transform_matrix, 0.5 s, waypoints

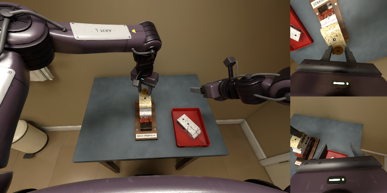R 487 -263 211, 67 23 -71, 31 -95 0, 78. L 524 -16 149, 0 0 -100, 45 89 0, 42. Base. Head -2 53. Camera 130 -5 632, 60 -2 -80, -4 -100 0
right matrix: 0.671 0.315 0.671 0.487 0.220 -0.949 0.225 -0.263 0.708 -0.004 -0.706 0.211; gripper: 0.078
left matrix: -0.893 0.450 0.000 0.524 0.450 0.893 0.000 -0.016 -0.001 0.000 -1.000 0.149; gripper: 0.042
base: 0.000 0.000 0.000
head: -0.036 0.925

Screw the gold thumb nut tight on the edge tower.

right matrix: 0.671 0.315 0.672 0.487 0.219 -0.949 0.226 -0.263 0.708 -0.004 -0.706 0.212
left matrix: -0.776 -0.631 -0.001 0.523 -0.631 0.776 0.001 -0.017 0.000 0.001 -1.000 0.149
